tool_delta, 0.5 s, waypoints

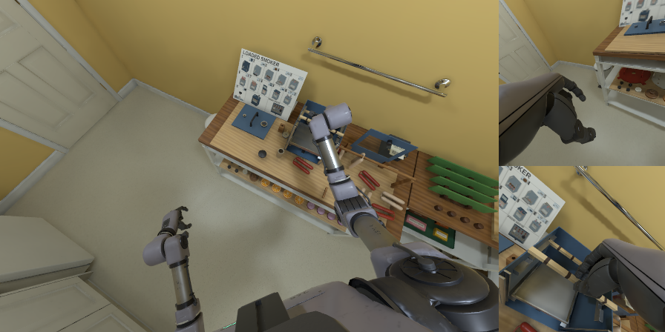R 338 648 463, 3 100 4, 47 -5 88, 5, tips 14 34 125, 21 54 126, 5 54 126, -12 43 56, -28 40 50. L -291 809 55, 25 96 11, 45 -1 -89, 36, tips 15 -11 124, 24 -81 126, 5 -43 74, -11 -40 66, -27 -38 59. Base. Camera 935, 0 93 36, 100 0 0

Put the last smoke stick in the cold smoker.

R501498530505499499495t503520493i499490497m500490494r500500500l500500500 L500500500500500500499t500501500i500500500m500500499r500500499l500500500 B500500500
